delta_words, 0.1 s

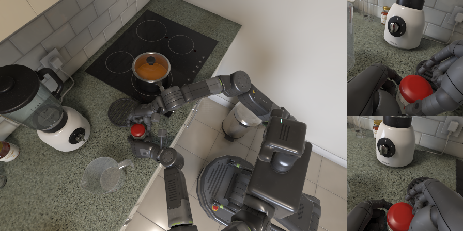R -105 710 261, -19 88 -43, -92 0 40, 48, tips 15 4 124, 15 90 125, 6 43 73, -10 41 63, -22 40 56. L -104 754 248, -18 65 73, 97 1 23, 35, tips 16 -13 124, 15 -81 125, 6 -45 63, -10 -43 56, -22 -41 51. Camera 775, 6 91 42, 100 -6 0

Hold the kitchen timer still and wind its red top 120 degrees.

R left 1 ccw 10 close 1t500501500i500500500m500500501r500499501l500500501 L right 0 tipaway 0 close 15t502472494i503526495m500500500r500500500l500500500
